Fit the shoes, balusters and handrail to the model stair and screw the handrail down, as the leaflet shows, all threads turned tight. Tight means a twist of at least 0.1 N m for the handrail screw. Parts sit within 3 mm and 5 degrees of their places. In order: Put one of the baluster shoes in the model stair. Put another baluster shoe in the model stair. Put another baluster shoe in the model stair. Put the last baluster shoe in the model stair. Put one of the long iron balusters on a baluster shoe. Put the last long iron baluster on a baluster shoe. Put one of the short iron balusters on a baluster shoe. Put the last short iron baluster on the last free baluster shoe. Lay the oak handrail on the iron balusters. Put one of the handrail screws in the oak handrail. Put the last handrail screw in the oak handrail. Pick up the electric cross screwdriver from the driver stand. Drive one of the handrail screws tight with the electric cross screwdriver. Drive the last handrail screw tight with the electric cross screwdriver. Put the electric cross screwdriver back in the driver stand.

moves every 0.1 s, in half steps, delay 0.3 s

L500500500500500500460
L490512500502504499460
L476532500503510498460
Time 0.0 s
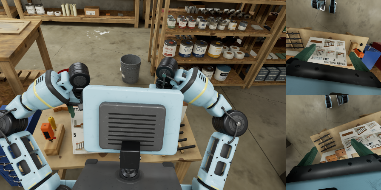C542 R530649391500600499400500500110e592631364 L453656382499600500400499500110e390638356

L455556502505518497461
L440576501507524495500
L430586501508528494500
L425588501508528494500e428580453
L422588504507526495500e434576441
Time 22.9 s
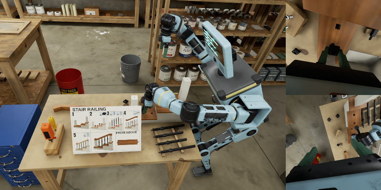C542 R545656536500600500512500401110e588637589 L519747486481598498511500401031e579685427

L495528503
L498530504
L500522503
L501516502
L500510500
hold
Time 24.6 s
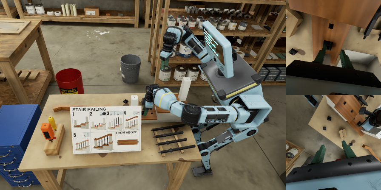C542 R551685532499600497441497419054e588644600 L521746479482598498510499401044e580685419

R530610484500588497500 L539498399e548488408
R530610486500588497500 L537498403e551496415
R530608486499590498500 L532500421e544498434
R530610486499590498500 L525502438e535496453
R531606488499588498500 L516500460e524496471
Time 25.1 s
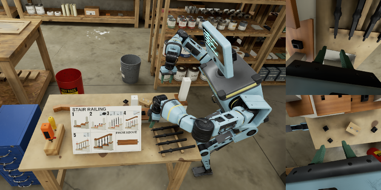C542 R559715528499600499401499487054e583654601 L531745451481598498510500401044e590682392

R532600490499586498500 L509500474e515500482
R527584490499574498500 L504500488
R521566492500558500500 L502500496
R514544495500540500500
R508528497500524500500
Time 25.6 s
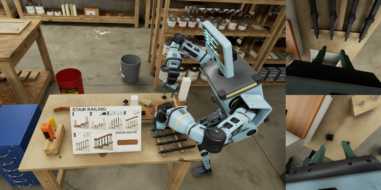C542 R567745524500600500423500564054e577661595 L536745436482598498510499401044e598682380

R503512498500512500500
R502504499
hold
hold
hold
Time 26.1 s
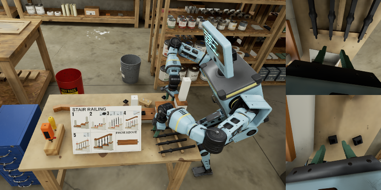C542 R571756523500600500449500586054e573666592 L536745435482598497510499401044e599682379

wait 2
R497514500
R497528500499500498500
R497536500
R497532500e493514490
R499524498
R500516500
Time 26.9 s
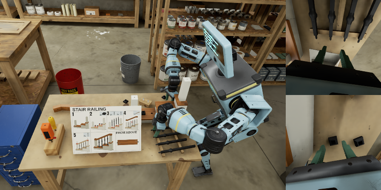C542 R571759523500600500449500586054e573669591 L536745435482598497510499401044e599682379

hold
R500502500
hold
hold
hold
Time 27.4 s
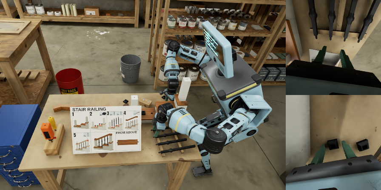C542 R571765523501600500449501586054e571672590 L536745435482598497510499401044e599682379

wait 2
R500506500
R500510500
R500512500
R500508500500502500500
R500504500
R500502500500500500460
R500500500500500500460
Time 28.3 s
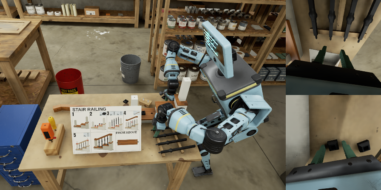C542 R570766523500600500449500586054e571673589 L536745435482598497510499401044e599682379

R500500500500500500460
R500500500500500500468
R500496500
R497474500
R490450497498500501500
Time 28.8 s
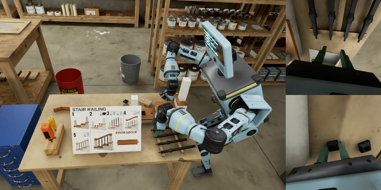C542 R571767523501600500450500587031e571673589 L536745435482598497510499401044e599682379

R463434489494506502500e514462517
R433428481489510505500
R413426478487512506500
R409426476487516509500
R416428474489528515500
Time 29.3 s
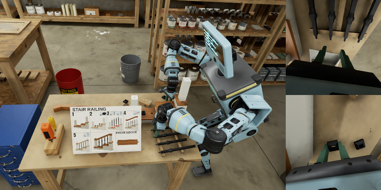C542 R567758522500600498451502587031e573668591 L537745435482598497510499401044e599682379

R426432471493540522500e503460476
R445442470498550528500e502448457
R467452467504554529500e494464446
R491458450507548517500e484482428
R512462430507534500500
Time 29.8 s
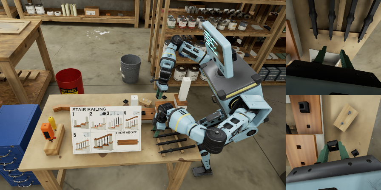C542 R543737514483598490476505597031e575658588 L536745435482598497510499401044e599682379

R534476420507506478500
R548488419502482462500
R546500436500476461500
R534506454496480471500
R519514475498490484500
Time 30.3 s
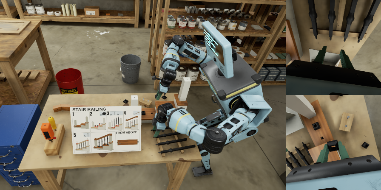C542 R545728497482598502502498600031e570656568 L536745435482598497510499401044e599682379

R506518491
R500512497
R500504500
hold
hold
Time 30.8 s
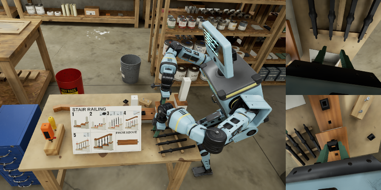C542 R551730489500600500490500599031e568661562 L536745435482598497510499401044e599682379

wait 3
R500514500500498500500
R499528498
R499530498
R499522498
R500514500
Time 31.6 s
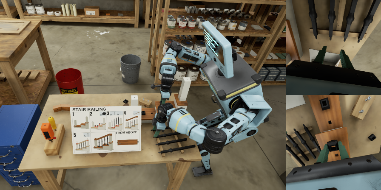C542 R551733489500600500489500599031e567663562 L536745435482598497510499401044e599682379

R500510500
hold
hold
R500502500501500502513
hold
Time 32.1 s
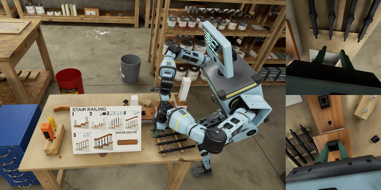C542 R551737488500600500489500599031e567665562 L536745435482598497510499401044e599682379

hold
hold
R501498502500498500500
R502476503500496500500
R501454509500490500510
R506456530498462501500e509480540
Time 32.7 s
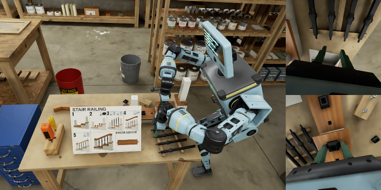C542 R551737488499600500489500599044e567664562 L536745435482598497510499401044e599682379

R514474554496432501500e509492565
R513490567496418501500e510504581
R515502570497416500500e511514578
R519512575500414500500e514522583
R518520581499414498500e519526582
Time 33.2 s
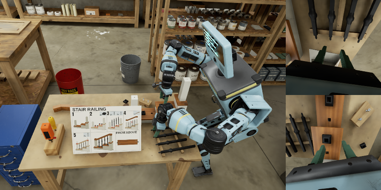C542 R553729497499600498454502589054e569661570 L536745435482598497510499401044e599682379

R519532587502414496500e521532578
R520542591504414495500e525532573
R520548591505414497500
R518556588504414499500
R516562582502414503500
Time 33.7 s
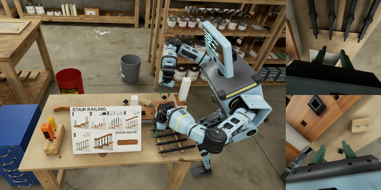C542 R558734519503600497404504529054e573667592 L536745435482598497510499401044e599682379

R515566573501416504500e536532558
R512564562499426506500
R507562549498438504500
R506560530500460503500
R502552513500482503500
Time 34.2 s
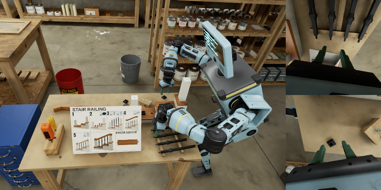C542 R563751541502600501412502452054e582677610 L536745435482598497510499401044e599682379

R501540504
R498526501500500500500
R500512500
R500504500
hold
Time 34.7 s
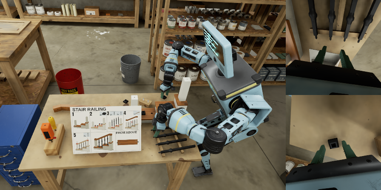C542 R564764546500600500427500432054e587684616 L536745435482598497510499401044e599682379

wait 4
R499506498
R499512496500500497500
hold
R500504500500500500460
R501500502500500500460
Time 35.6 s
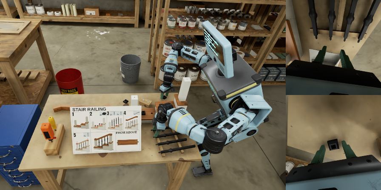C542 R564766546500600500427500432054e586685615 L536745435482598497510499401044e599682379

R501500502500500500460
R500500500500500500468
R499496498
R498476497e499482498
R490452492500498503500
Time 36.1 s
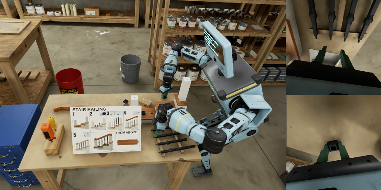C542 R564767546501600500427501432031e586686615 L536745435482598497510499401044e599682379

R466444473501492502500
R440448449501484502500
R425450435503482500500
R420452432503480500500
R420456429500470500500e456480421
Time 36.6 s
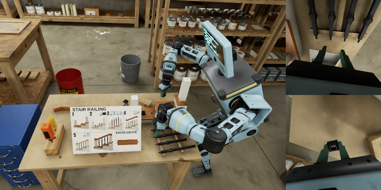C542 R559757542500600501430500429031e584682613 L537745436482598497510499401044e599682379

R421464426499458498500e461482417
R426472423499440496500
R435480418498428494500
R455492409497426495500
R476496400498434497500
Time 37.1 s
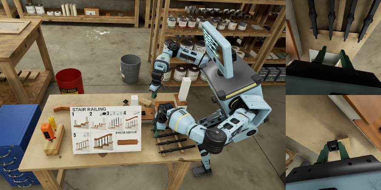C542 R537746523501600501454502411031e572676592 L536745435482598497510499401044e599682379

R505498396498454501500
R529500402499476506500
R532506421499490508500
R527512444499496506500e501500463
R513518474e501504480
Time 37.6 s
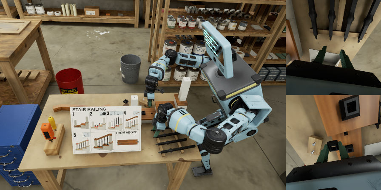C542 R530744497504600501508501400031e564679566 L536745435482598497510499401044e599682379

R503518490e501506494
R500512500e500504500
hold
R500500500
hold
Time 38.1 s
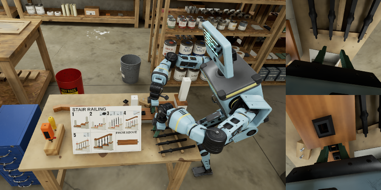C542 R535748487500600501511501401031e564680556 L536745435482598497510499401044e599682379

R500500500
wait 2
R498514501
R498528501
R498528501
R497520500498500501500
R500514500
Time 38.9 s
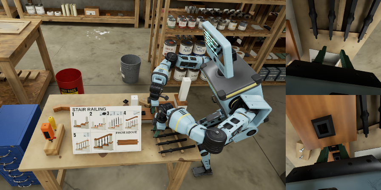C542 R535749487500600501511501401031e564681556 L536745435482598497510499401044e599682379

R500510500
hold
hold
R500502500500500500513
hold
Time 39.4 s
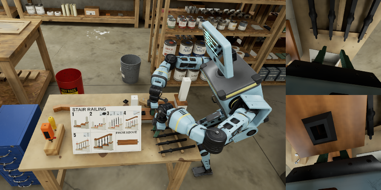C542 R534755487500600500511500401031e564684556 L536745435482598497510499401044e599682379

hold
hold
R500496500
R498476501
R493450505500502500510
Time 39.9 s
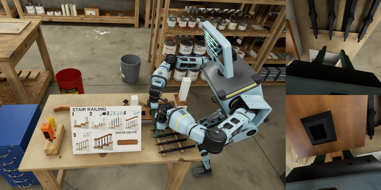C542 R534755487500600500511500401044e564684556 L536745435482598497510499401044e599682379

R478430521500514503500
R456422538501528504500
R439426553501536509500
R428436561504536512500
R418452565505532514500
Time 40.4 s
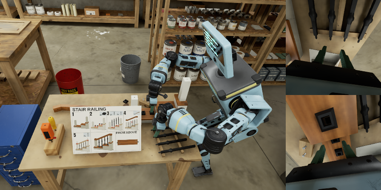C542 R531743490499600500504500400054e564679558 L536745435482598497510499401044e599682379

R409472569509526516500
R405496570511520519500e501492494
R404514568513516522500
R408534565512516521500
R415556557508520519500
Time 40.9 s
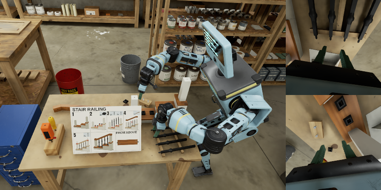C542 R509730507487599507474504403054e565672563 L536745435482598497510499401044e599682379

R427578549504526519500
R440590537500528517500
R457588526499524513500
R470580516498518511500
R484568509
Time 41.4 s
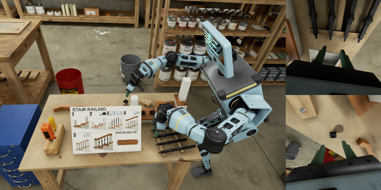C542 R487744524473595519454505411054e564679558 L536745435482598497510499401044e599682379

R493556505500504503500
R497540500
R499526498
R500512500
R502504499
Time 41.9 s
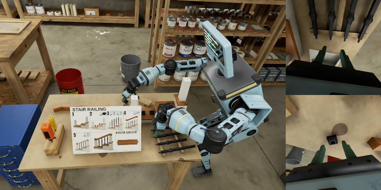C542 R482763527470593521444501417054e565693551 L536745435482598497510499401044e599682379

hold
hold
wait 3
R498508501
R500514503
hold
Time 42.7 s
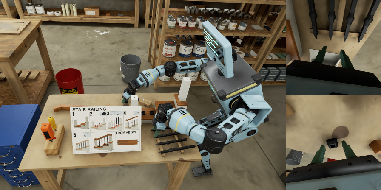C542 R482765527470593521444501417054e565695550 L536745435482598497510499401044e599682379

R500504500500500500460
R500502500500500500460
R500500500500500500460
R501500502500500500460
R500500500
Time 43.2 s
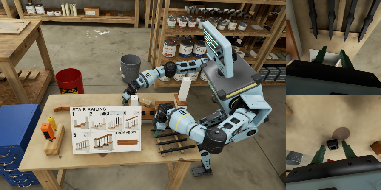C542 R482767527470593521444501417048e565696549 L536745435482598497510499401044e599682379

hold
R502496499
R503474500500502500500
R508450501500508500500
R534436503497526500500
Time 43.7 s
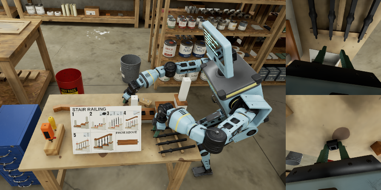C542 R482767527470593521444501417031e565696549 L536745435482598497510499401044e599682379

R563436507496544501500
R585432509496558501500
R596430508496568501500
R602430502496574501500e507438534
R604432495497576500500
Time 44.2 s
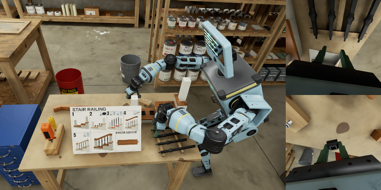C542 R491753528474593526426499433031e564686559 L536745435482598497510499401044e599682379

R604438485496578498500
R606448474496580498500
R604456461498580497500
R604462449499580496500
R602470436501580494500e502482472
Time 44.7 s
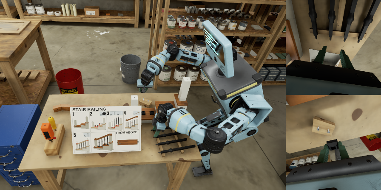C542 R518735526495594534400496495031e566671569 L536745435482598497510499401044e599681379

R599478425500580493500
R596482420500580493500
R594482419500580493500
R590490422499578496500
R583498427499576496500e503488490
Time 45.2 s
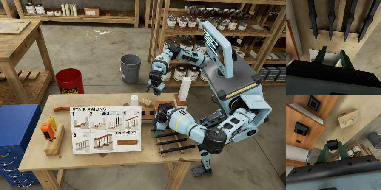C542 R545726510522594528423499564031e567666564 L536745435482598497510499401044e599682379

R566510444499568496500
R544520462500552497500
R524524478500532500500
R510524490500514500500
R503516498
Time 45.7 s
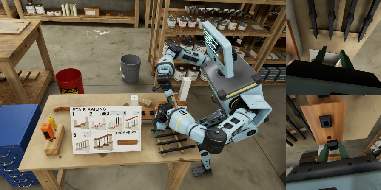C542 R566726492537593508479500598031e567664561 L537745435482598497510499401044e599682379

hold
hold
R499500498
hold
R500500500
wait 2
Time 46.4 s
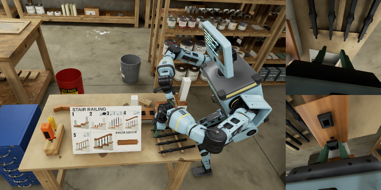C542 R568730490538593505489500599031e567665561 L536745435482598497510499401044e599682379

R500514500
R500526500
R500528500
R500520500498500501500
R500514500
R500508500
R500504500
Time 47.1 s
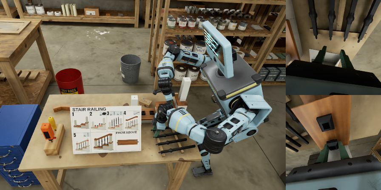C542 R568734490538592505489500599031e566668561 L536745435482598497510499401044e599682379

hold
hold
R500502500500500500513 L508502497503518500494
R500498500 L515504494503540500500
R500476503 L525506490504560499500
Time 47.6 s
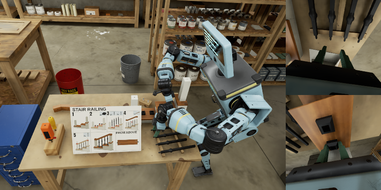C542 R568736490537593504489500599031e566669561 L536745435482598497510499401044e599682379

R498454514 L532506490506574501500
R494456551 L536506489508580501500e541510461
R489472589 L538506488507584500500e535506470
R485488611 L538506488506584501500e532508475
R486496612 L538508488506584501500e530510476
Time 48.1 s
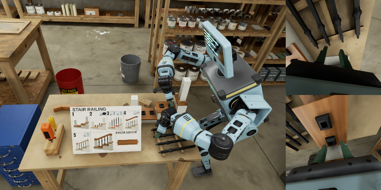C542 R567730493537593504489500599044e566666563 L542746433483598510462503408038e605684373

R491502595 L541512486507586500500e525514480
R491500570 L540506484507586500500e520512486
R492500547 L537504484506584501500e515510490
R495500528 L540508484506584501500e510508493
R499500513 L542510483507586500500e507506495
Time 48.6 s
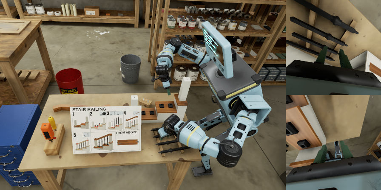C542 R565728520537593503489501599044e572665587 L553748429497597525407507463038e613687366

L541506481507586500500
R500500500 L539508480507584500500
L539508480508584501500
L539510480507584503500e502500499
L537510479506582501500
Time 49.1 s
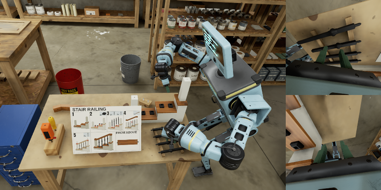C542 R564728525537593504489500599044e574665593 L564750424518595525409507540038e616689364

R500500500 L531514481506574501500
L526522484506562501500
L519534489503542500500
L513544494502526499500
L505540497
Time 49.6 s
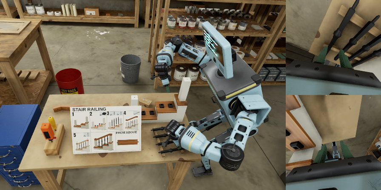C542 R564728525537593504489500599044e574665593 L573753419531594513460501591038e616691363

L502528499500502500500
L500514500
hold
hold
hold
